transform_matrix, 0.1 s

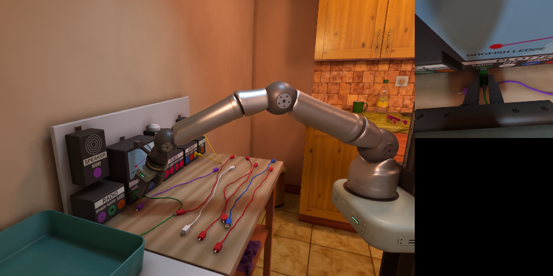R 822 36 43, 46 -19 -87, -38 -92 0, 14. Base. Camera 569 856 454, 3 -96 -26, -100 -3 -1
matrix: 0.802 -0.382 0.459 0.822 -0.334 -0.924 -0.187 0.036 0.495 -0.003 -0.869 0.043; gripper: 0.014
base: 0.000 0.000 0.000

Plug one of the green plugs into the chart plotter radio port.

matrix: 0.793 -0.382 0.474 0.831 -0.328 -0.924 -0.195 0.030 0.513 -0.001 -0.858 0.042; gripper: 0.000
